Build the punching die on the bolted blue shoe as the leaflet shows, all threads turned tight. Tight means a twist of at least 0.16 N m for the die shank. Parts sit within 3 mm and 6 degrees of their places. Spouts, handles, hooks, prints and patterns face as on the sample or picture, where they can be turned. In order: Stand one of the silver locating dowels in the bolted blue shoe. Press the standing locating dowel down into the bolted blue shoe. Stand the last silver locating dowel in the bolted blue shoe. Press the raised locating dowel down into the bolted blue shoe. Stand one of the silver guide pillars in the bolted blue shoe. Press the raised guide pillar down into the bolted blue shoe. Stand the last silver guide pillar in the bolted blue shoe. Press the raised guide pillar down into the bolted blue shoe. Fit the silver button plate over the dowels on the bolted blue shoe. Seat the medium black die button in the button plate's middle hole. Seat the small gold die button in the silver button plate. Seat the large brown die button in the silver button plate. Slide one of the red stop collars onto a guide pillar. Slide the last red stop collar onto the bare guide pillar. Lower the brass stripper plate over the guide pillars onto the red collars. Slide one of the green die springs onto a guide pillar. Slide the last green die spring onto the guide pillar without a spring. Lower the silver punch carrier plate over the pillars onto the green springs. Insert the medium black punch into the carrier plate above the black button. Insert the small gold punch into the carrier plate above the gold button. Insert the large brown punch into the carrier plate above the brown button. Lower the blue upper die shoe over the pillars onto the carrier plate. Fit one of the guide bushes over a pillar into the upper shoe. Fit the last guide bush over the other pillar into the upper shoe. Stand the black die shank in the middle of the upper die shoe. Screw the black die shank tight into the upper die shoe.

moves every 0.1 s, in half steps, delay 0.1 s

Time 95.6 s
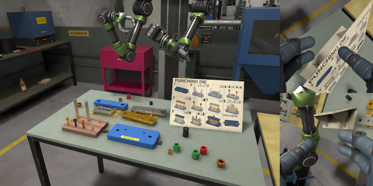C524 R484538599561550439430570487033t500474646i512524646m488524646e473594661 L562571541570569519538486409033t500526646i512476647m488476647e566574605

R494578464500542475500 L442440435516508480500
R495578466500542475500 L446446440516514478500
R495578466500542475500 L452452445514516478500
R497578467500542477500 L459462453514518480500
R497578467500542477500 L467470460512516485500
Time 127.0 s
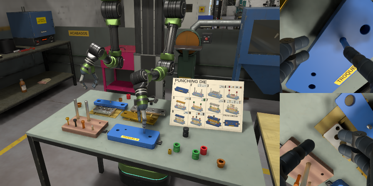C524 R417619559500600500584500555033t500474646i512524646m488524646e449603643 L502643488501600496518496402050t500535646i512468647m488468646e540598582

hold
L504528505
L504530505
Lt500501501
L503532503
hold
L504532505t500501502
hold
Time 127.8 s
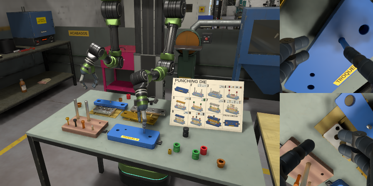C524 R417619559500600500584500555033t500474646i512524646m488524646e449603643 L502643487501600495518495402049t500534645i512468647m488468646e540597581

hold
L503532508
L503532509
L502532510
L502526510
L502526512
L502528512t500499501
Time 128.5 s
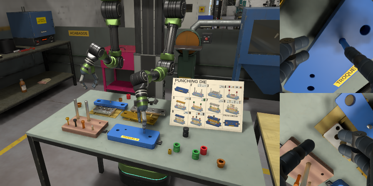C524 R417619559500600500584500555033t500474646i512524646m488524646e449603643 L502644487501600496518496402051t500535646i512468647m488468646e540598582

L502530512t500498501
Lt500497501
L503532509
L503534509t500496500
L505534509
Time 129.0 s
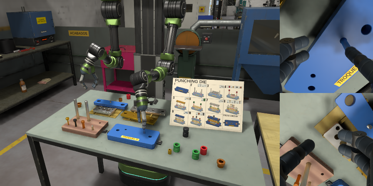C524 R417619559500600500584500555033t500474646i512524646m488524646e449603643 L501644488501600496518496402052t500536646i512468647m488468646e540598582

Lt500496500
Lt500496501
hold
hold
L506530511
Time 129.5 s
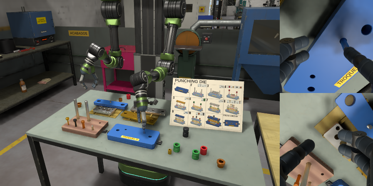C524 R417619559500600500584500555033t500474646i512524646m488524646e449603643 L501645487501600496518495402049t500534645i512468647m488468646e540598582

L509530512
L509534512
L508536510
L506538511t500497502
L506538511
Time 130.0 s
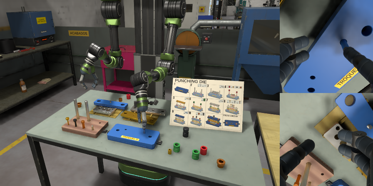C524 R417619559500600500584500555033t500474646i512524646m488524646e449603643 L502645488501600495518495402049t500534645i512468647m488468646e540598582

hold
L507540512
hold
hold
R517494483502498499500 L505526509
R535490468502494499500 L505514507t500499502
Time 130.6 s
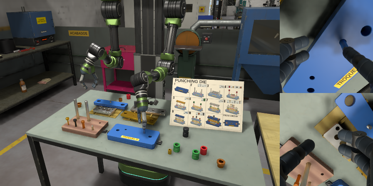C524 R417619559500600500584500555033t500474646i512524646m488524646e449603643 L502645487501600494518494402048t500533645i512468647m488468646e540598582

R554494444503490497500 L503502503
R568502424505484496500 L503488501
R574512407507480495500 L503470501
R574518394509478495500 L505450507t500498500
R565524387509478495500 L510432528503504501500t500499499
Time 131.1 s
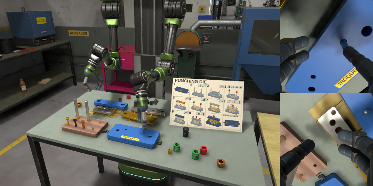C524 R427619548501600503579497561033t500474646i512524646m488524646e448603633 L502644487501600499518499402049t500533647i512468647m488468646e540598581

R557530381509476495500 L517426558501506502500t500501498
R545534377509476495500 L523430587500510500500
R532538373509476495500 L530438606500512500500
R519540372507476495500 L534450617502512499500t500501500
R508542369507476495500 L535460619502512499500
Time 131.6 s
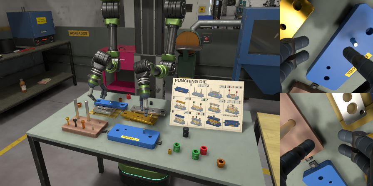C524 R438625523503599511568489573033t500474646i512524646m488524646e449598611 L505630499500600499514499401048t500533645i512468647m488468646e543600589

R496546372507478495500 L532474612502510499500
R484546376507478495500 L528486599502510499500
R477546391508480497500 L520502573
R473542410506482498500 L514512550
R476538434502488499500 L508514527500502500500
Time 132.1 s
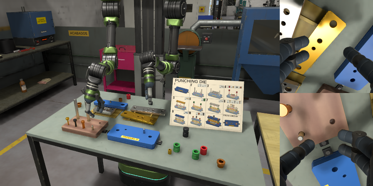C524 R438635497504598519555482582033t500474646i512524646m488524646e448586587 L512625520500600499506499400049t500534646i512468647m488468646e553603605

R480532456
R485522478
R493510492497498499500 L499500504
hold
hold
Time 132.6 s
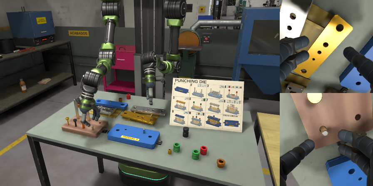C524 R434641487503598521550480584033t500474646i512524646m488524646e446578577 L512627523500600499505499400049t500534646i512468647m488468646e555603609

R499500503500500500500
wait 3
R501498502
hold
R501496504
hold
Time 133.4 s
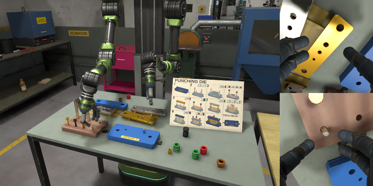C524 R434641487504598520550480585033t500474646i512524646m488524646e446578577 L512627523500600500505500400049t500534646i512468647m488468646e555603609

hold
hold
R499510504t500505500i500497500m500497500
R499520504i500496500m500496500
R500530506t500505500i500496500m500496500
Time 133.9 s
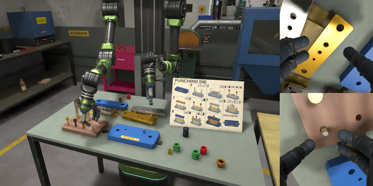C524 R434641487504598520550480585030t500477646i512523646m488523646e446578577 L512627523500600500505500400049t500534646i512468647m488468646e555603609

R500534506t500505500i500496500m500496500
R500534506t500505500i500496500m500496500
R501530504t500505500i500496500m500496500
R501520502t500505500i500496500m500496500
R501512502498500501500t500505500i500496500m500496500
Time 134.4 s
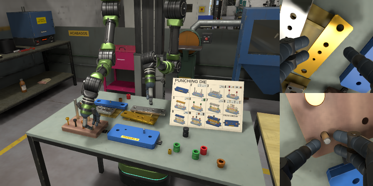C524 R434648488504598521550480585016t500484646i512517646m488517646e446578577 L512627523500600500505500400049t500534646i512468647m488468646e555603609

R501506502t500505500i500496500m500496500
Rt500505500i500496500m500496500
Rt500505500i500496500m500496500
Rt500506500i500495500m500496500
Rt500500499i500501500m500496500
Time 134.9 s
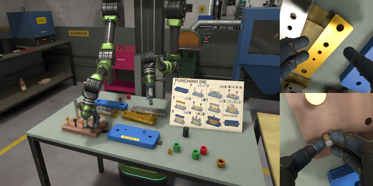C524 R434650488503598520550481585005t500491646i512513647m488512646e446578577 L512627523500600500505500400049t500534646i512468647m488468646e555603609

Rt500499499m500496500
Ri500500499m500495500
Rm500495500
Rt500504498i500496499m500498499
Rt500513494i500490496m500493496
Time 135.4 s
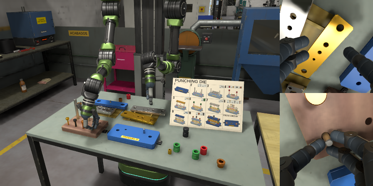C524 R434650488503598520550481585003t500490645i512514647m488506646e446578577 L512627523500600500505500400049t500534646i512468647m488468646e555603609

Rt500520489i500483493m500488493
Rt500520489i500482492m500487493
Rt500517490i500481491
Rt500516491m500491495
hold
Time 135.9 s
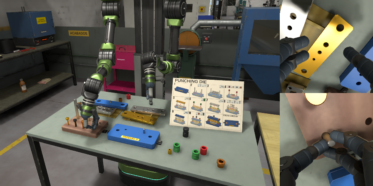C524 R434650488503598520550481585000t500495643i512513646m488501643e446578577 L512627523500600500505500400049t500534646i512468647m488468646e555603609

hold
R499478503 Lt500495500i500505500m500505500
R503456503
R522438503
R548432502 Lt500494498i500504499m500504499
R581440500 Lt500499500i500501500m500500501
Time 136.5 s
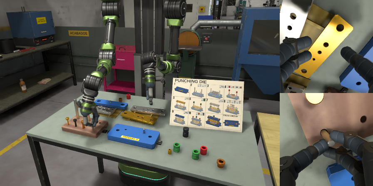C524 R435644488503598520550481585000t500495643i512513646m488501643e446579578 L512627523500600500505500400041t500529646i512472647m488472646e555603609

R604450500 Lm500500501
R621464500
R626472501 Lm500501500
R626482501t500515492i500480491
R621488500
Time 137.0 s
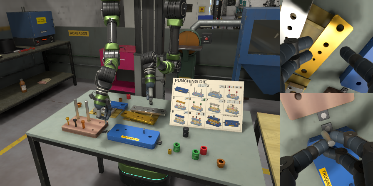C524 R455635487503598520550481585000t500495643i512513646m488501643e455578578 L513627523500600500505500400039t500528646i512473647m488472647e555603609

R611498500
R594506502
R569514502
R544518503
R522514503
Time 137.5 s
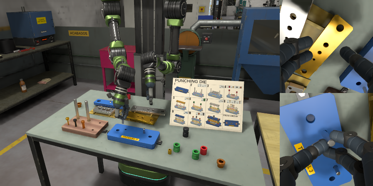C524 R477635487503598520550481585000t500495643i512513646m488500643e464575575 L513627523500600500505500400039t500528646i512473647m488473647e555603609

hold
hold
hold
R499498503t500515493i500479490
hold
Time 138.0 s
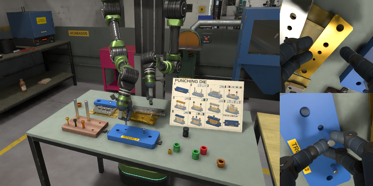C524 R480637487503598520550481585000t500495643i512513646m488500643e466574575 L513627523500600500505500400039t500528646i512473647m488473647e555603609

hold
R497500503
L497500503
hold
hold
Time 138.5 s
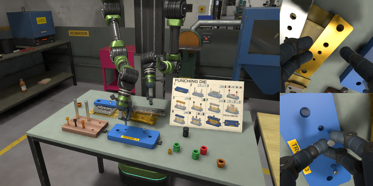C524 R480637487503598520550481585000t500495644i512513646m488500643e466574575 L512627523500600500505500400039t500528646i512473647m488473647e555603609

hold
hold
R498510501502500499500
R496524499503500497500
R495532498505500496500
R495532498505500496500
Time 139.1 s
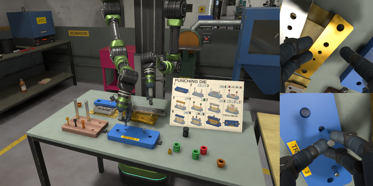C524 R479640487504598521549480584000t500495644i512513646m488500643e466573574 L512627523500600500505500400039t500528646i512473647m488473647e555603609

R497526499
R499520503
R499516504
R499512504
R499510504i500478489m500491495
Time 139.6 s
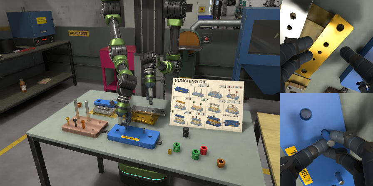C524 R479645486505597523549477584000t500495643i512513646m488500643e465570571 L512627523500600500505500400039t500528646i512473647m488473647e555603609

R498512505
R498508505
R498502505
hold
L501498502
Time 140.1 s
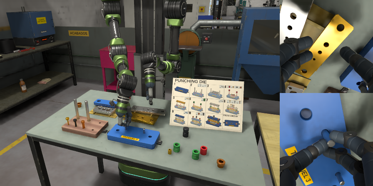C524 R479645486506597523549477584000t500495643i512513646m488500643e465569571 L512627523500600500505499400039t500528646i512473647m488473647e555603609

hold
hold
R499502504
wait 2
Rt500507497i500488496m500495498
Rt500499500i500499500m500499500
Rt500498500i500501500m500501500
Rt500498500i500502500m500503500
Rt500497500i500503500m500504500
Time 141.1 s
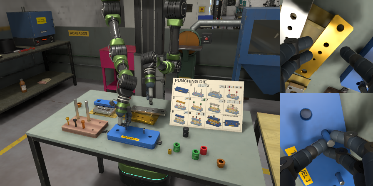C524 R479645486505597523549477584000t500493644i512514646m488501644e465570571 L512627523500600500505500400039t500528646i512473647m488473647e555603609

Rt500490501i500508500m500512501
Rt500478501i500517500m500521502
Rt500477501i500519500m500525502
Rt500484501i500512500m500519502
Ri500503500m500512501
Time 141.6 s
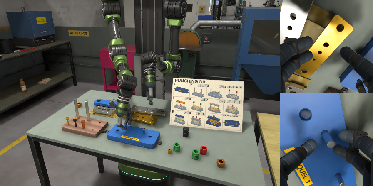C524 R479645486505597523549477584034t500474645i512529647m488521646e465570571 L513627523500600500505500400039t500528646i512473647m488473647e555603609

hold
Ri500499500
hold
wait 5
R499490504
R500474506
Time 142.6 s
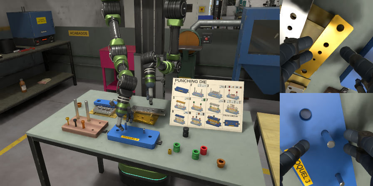C524 R479645486505597523549477584049t500467646i512533647m488532647e465570571 L512627523500600500505500400039t500528646i512473647m488473647e555603609

R502460512494500500500
R506454521488500502500
R510458533479500506500
R514470544471500508500
R515484546469500509500
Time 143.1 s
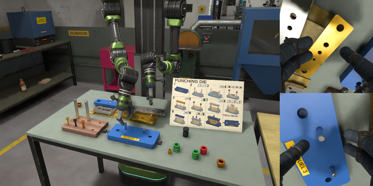C524 R480639489504598517549483585049t500467646i512533647m488532647e465577578 L512627523500600500505500400039t500528646i512473647m488473647e555603609

R513494542475500507500
R508498529482500504500
hold
hold
R499500503
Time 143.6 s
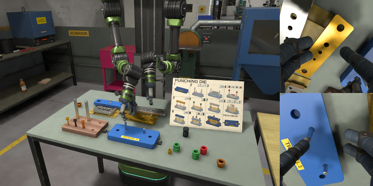C524 R482637495500600501550499587049t500467646i512533647m488532647e465588592 L512627523500600500505500400039t500528646i512473647m488473647e555603609

hold
hold
R499506504498500501500
R499514504
R499518504
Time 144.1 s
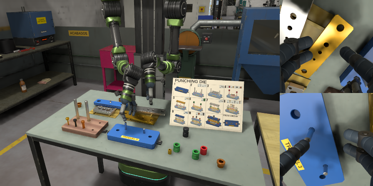C524 R482638495500600500550500587049t500467646i512533647m488532647e465588592 L512627523500600500505500400039t500528646i512473647m488473647e555603609

R499516503
R499514504
R500516506
R501518508
R499522509
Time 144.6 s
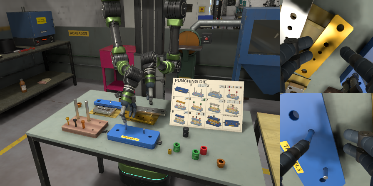C524 R482640495499600499550501587049t500467645i512533647m488532647e465588593 L512627523500600499505499400039t500528646i512473647m488473647e555603609

R498522507
hold
hold
hold
Rt500499501
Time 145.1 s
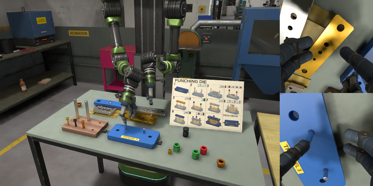C524 R482641495499600498550503587048t500467645i512533647m488532647e465589594 L512627524500600499505499400039t500528646i512473647m488473647e555603609

hold
R499518509
R498522507t500498501
R498526507
R498528507
R498530507t500499502
R499532509t500500502
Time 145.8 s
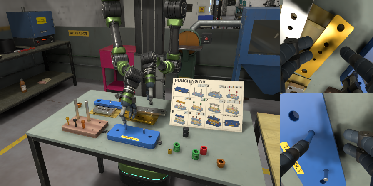C524 R482641495499600497550503587050t500466645i512533647m488532647e465589594 L512627524500600499505499400039t500528646i512473647m488473647e555603609

R500536511
R500538511
R500538513t500503502
hold
hold
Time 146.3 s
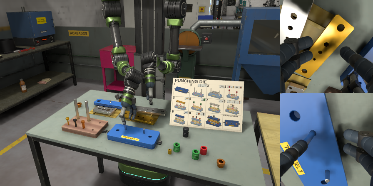C524 R482642495498600496550505587051t500464645i512533647m488532647e465589594 L512627524500600499505499400039t500528646i512473647m488473647e555603609

Rt500504501
hold
Rt500504501
hold
hold
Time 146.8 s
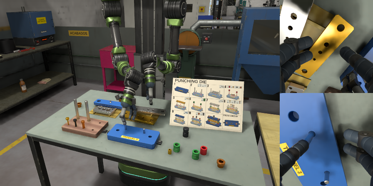C524 R482643495498600496550505587049t500466646i512533647m488532647e465589594 L512627524500600499505499400039t500528646i512473647m488473647e555603609

hold
hold
R500528513
R500530513
R503532514
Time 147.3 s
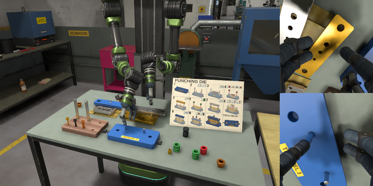C524 R482644495498600496550504587048t500467646i512533647m488532647e465589594 L512627524500600499505499400039t500528646i512473647m488473647e555603609

R502534512t500501501
R500536513
R500538513
R500538513
Rt500500501
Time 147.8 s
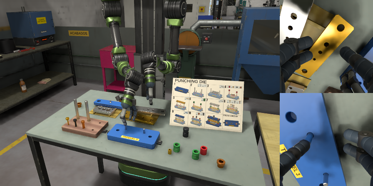C524 R482645495498600496550504587048t500467646i512533647m488532647e465589594 L512627524500600499505499400039t500528646i512473647m488473647e555603609

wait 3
R497532510
R497534510
R498538511
R498540511
R498542513t500499502
hold
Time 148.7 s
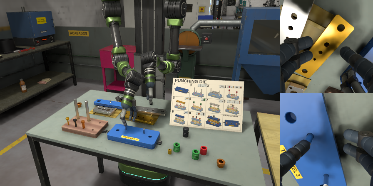C524 R482646495498600495550505586048t500468645i512533647m488532647e465589594 L512627524500600499505499400039t500528646i512473647m488473647e555603609

R498542513
Rt500498502
hold
Rt500498503
hold
R498536511t500498503
R499524509t500497503
R498510507
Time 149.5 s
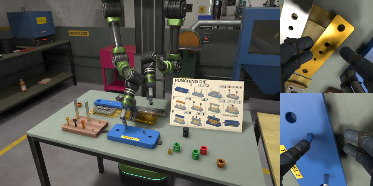C524 R482646495498600494550506586048t500467645i512533647m488532647e465589595 L513627524500600499505499400039t500528646i512473647m488473647e555603609

R499498504
R499482503
R499464503t500498501
R484450514t500499500
R458446537501506497500t500500498
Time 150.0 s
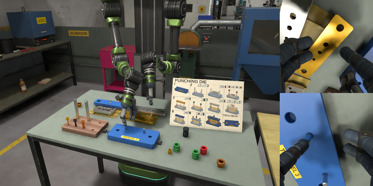C524 R482643495499600499550501587050t500465648i512533647m488532647e465589594 L512627523500600500505500400039t500528646i512473647m488473647e555603609

R430458560501510497500t500501498 L489492504
R410472575502516499500t500501498 L471480502500500500500
R400482581500518500500t500501499 L444470497502500499500
R395488585500520500500 L418466492504500499500
R393492586500520500500 L393466488504498499500
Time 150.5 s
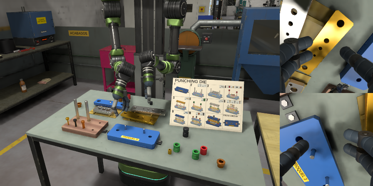C524 R469635506500600499556500583049t500466646i512533647m488532647e458595604 L509624523500600500505500400039t500528646i512473647m488473647e553603606

R395494585502520499500 L378468487504498499500
R396496587503520501500 L369470486504498499500
R396498587501520502500 L365472487504498499500
R396500589501520502500 L364474488504498499500
R396500587501520502500 L364476488506498500500
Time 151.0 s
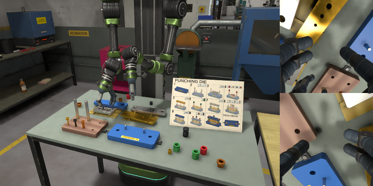C524 R447634523500600500567500574049t500466645i512533647m488532647e451600620 L485618520502600503507503400039t500528646i512473647m488473647e537600591

R396502587501520502500 L363480486
R397504585501520502500 L363482486504498501500
R397508585500520500500 L363484486504498501500
R401510583500518500500 L365484486504498499500
R408514580500518500500 L365486486504498499500
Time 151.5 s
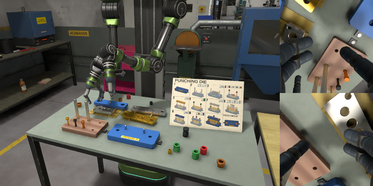C524 R426634541500600499577500564049t500466645i512533647m488532647e448603635 L456614517503600507508506401039t500528646i512473647m488473647e517590580

R419514570501516502500 L367488487504498501500
R435518556501512502500 L374494488504498501500
R453520541501508502500 L390500489
R474518527 L412506492503500501500
R488512515 L438512493
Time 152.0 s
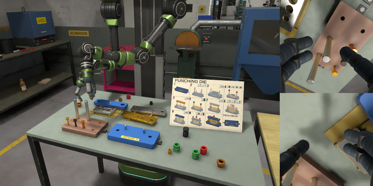C524 R409638554500600499583500555049t500466645i512533647m488532647e450603644 L429613514504599510509510401039t500528646i512473647m488473647e497573572

L463512497
L483508500
R503498501
hold
hold
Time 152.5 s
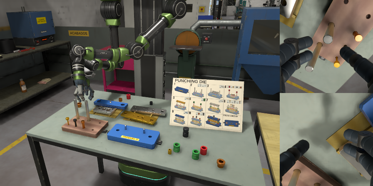C524 R407640556500600500584500555049t500466645i512533647m488532647e451603645 L420615513504599511509510401039t500528646i512473647m488473647e490565569

hold
hold
R504498501 L504498501
R506498500 L506498500
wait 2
L504498501
hold
